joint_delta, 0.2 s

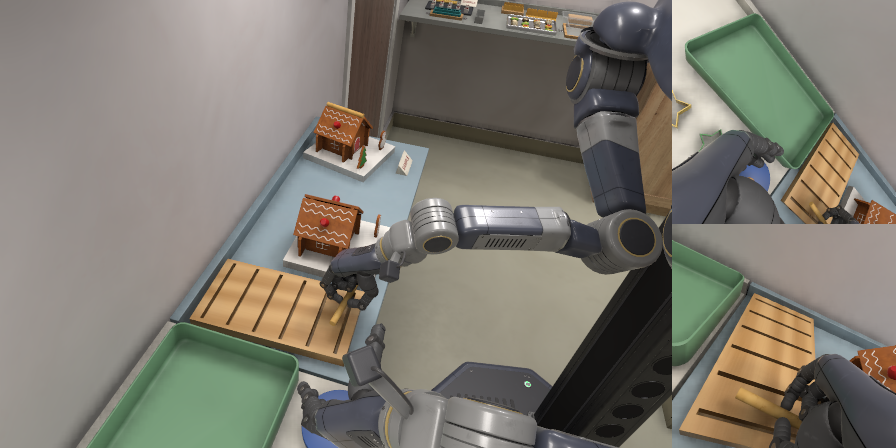R joints -88 56 82 82 -68 -55 38, 496 80 48, 7 18 -98, 93 -37 0, 1, tips 17 34 106, 19 56 108, 6 44 65, -10 41 58, -22 41 53. L joints 85 72 -78 91 105 -68 69, 490 315 225, 13 -92 -37, -66 -36 66, 96, tips 15 12 123, 21 -106 124, 4 -106 125, -13 -107 122, -28 -104 102. Torso joints 575. Base. Camera 492 633 722, 4 -75 -66, -99 -10 5

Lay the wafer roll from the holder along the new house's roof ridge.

R504517503504451485552499t501502498i501496498m500501500r500501499l500500500 B500500500
